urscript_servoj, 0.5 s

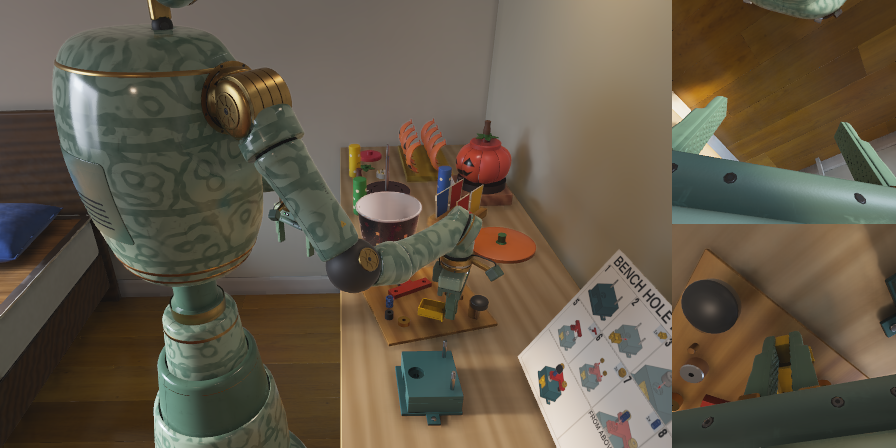R joints 3 38 0 86 71 -105 -79, 353 -464 54, 0 0 -100, -94 -34 0, 13. L joints 13 -1 -38 86 45 -116 77, 346 40 31, 0 0 -100, 0 100 0, 110. Torso joints 446. Base. Camera -468 -922 773, 63 62 -48, 69 -72 -3
servoj([0.0511, 0.6557, 0.0086, 1.5003, 1.2389, -1.8410, -1.3853]) # right
rq_move(225) # right
servoj([0.2345, -0.0169, -0.6701, 1.4976, 0.7786, -2.0289, 1.3494]) # left
rq_move(0) # left
set_torso([0.446])
set_base([0.000, 0.000, 0.0000])

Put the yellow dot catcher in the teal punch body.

servoj([-0.2706, 0.5782, 0.2724, 1.8526, 1.2980, -2.0142, -0.4633]) # right
rq_move(232) # right
servoj([0.2350, -0.0164, -0.6709, 1.4952, 0.7778, -2.0257, 1.3482]) # left
set_base([0.000, 0.000, 0.0006])
